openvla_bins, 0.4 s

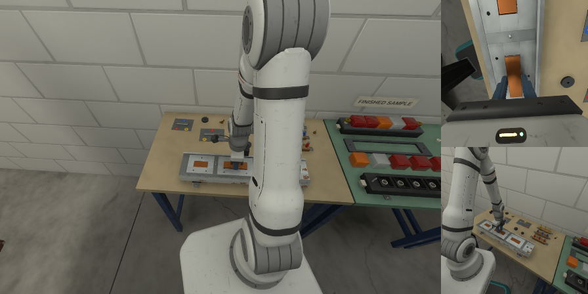R 64 69 794, 0 62 78, 7 -78 62, 30. Base. Head -15 52. Camera 747, 0 -62 -78

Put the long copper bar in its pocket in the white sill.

128 132 134 128 128 128 1 128 128 128 128 128
